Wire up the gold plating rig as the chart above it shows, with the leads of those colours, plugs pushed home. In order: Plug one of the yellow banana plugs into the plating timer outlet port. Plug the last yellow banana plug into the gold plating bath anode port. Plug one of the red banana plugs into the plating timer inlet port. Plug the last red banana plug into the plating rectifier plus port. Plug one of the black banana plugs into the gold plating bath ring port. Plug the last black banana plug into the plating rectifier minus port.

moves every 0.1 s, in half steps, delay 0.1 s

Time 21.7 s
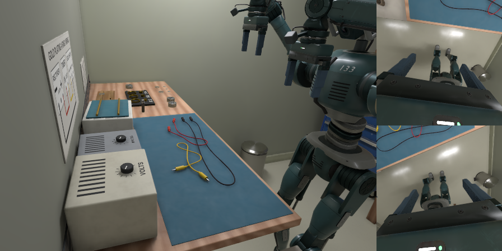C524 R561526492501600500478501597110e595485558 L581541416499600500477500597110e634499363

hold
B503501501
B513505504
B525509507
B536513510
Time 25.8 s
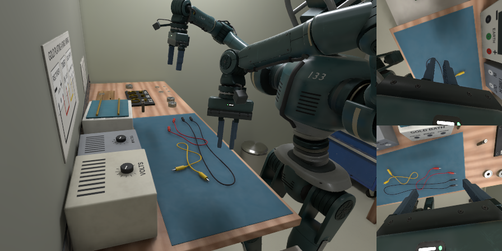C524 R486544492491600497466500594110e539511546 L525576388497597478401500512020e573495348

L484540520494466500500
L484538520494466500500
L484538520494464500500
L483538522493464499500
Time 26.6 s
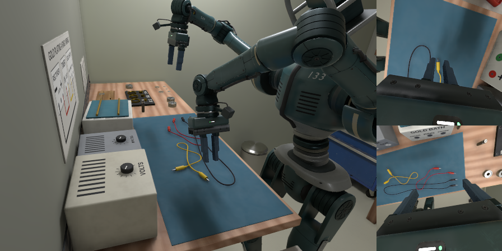C524 R486544492491600497466500594110e539511546 L517594399515594470410500456020e557505368

L484542520495470498500e471548523
L490540513497478499500e477546507
L496534506498488501500e486534502
L498518501
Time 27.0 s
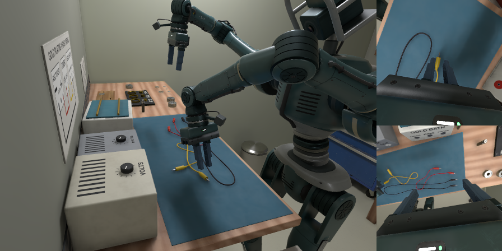C524 R486544492491600497466500594110e539511546 L516602401520593470418500443020e552515371

L500504500500500500500
hold
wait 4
L498502501
L497506503
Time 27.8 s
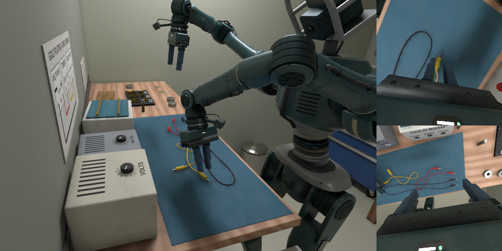C524 R486544492491600497466500594110e539511546 L515603401520593470418500443020e551515371

L498510505
L496510506e496514500
L496508506e494520496
L498508505e494518496
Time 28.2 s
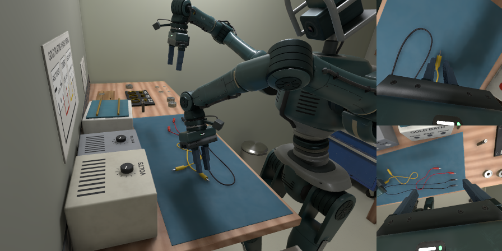C524 R486544492491600497466500594110e539511546 L515605403520593470418500443020e550518371

L497508503e495514498
L499510503500502500500
L499512503
L499512503
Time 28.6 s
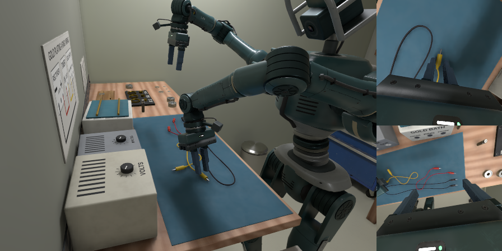C524 R486544492491600497466500594110e539511547 L514607403520593470417500444020e549521371

L500510500
L500510500
L500512500
L500512500
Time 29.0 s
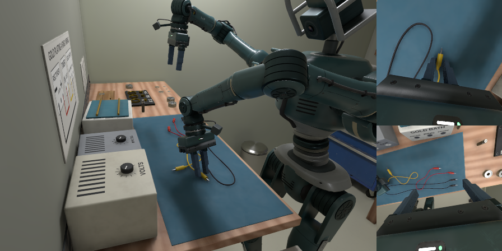C524 R486544492491600497466500594110e539511547 L514609403520593470417500444020e549522372

L500510500
L500500500
hold
hold
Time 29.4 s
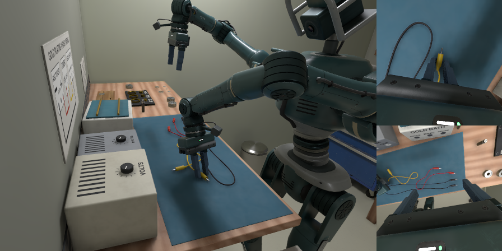C524 R486544492491600497466500594110e539511547 L514610403520593470417500444020e549522372

hold
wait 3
L500500500500500500480
hold
hold
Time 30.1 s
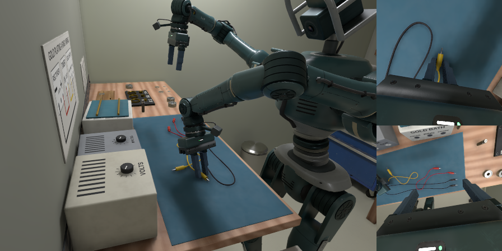C524 R486544492491600497466500594110e539511547 L514610403520593470417500444012e549522372

hold
hold
hold
L500484500500502500500
L499468503500506500500
